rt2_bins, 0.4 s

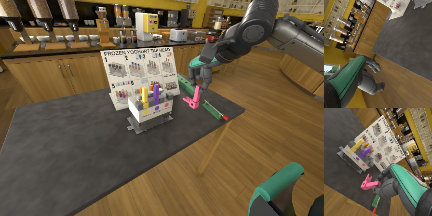R 428 -321 239, 5 -24 -97, 98 17 0, 4, tips 15 33 124, 16 59 125, 7 45 63, -11 42 56, -22 42 51. L 394 366 217, 10 24 -96, -95 32 -2, 38, tips 15 -20 124, 24 -73 125, 6 -73 126, -10 -40 66, -21 -39 59. Base. Head -26 30. Camera 150 -39 433, 70 -37 -61, -43 -90 7

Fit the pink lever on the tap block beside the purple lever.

0 156 158 110 128 128 123 255 128 128 128 128 128 128 128 128 128 128 128 128 128 128 128 128 128 128 128 128 128 155 128 128 128 128 128 128 128 128 128 128 128 128 128 128 128 128 128 128 128 128
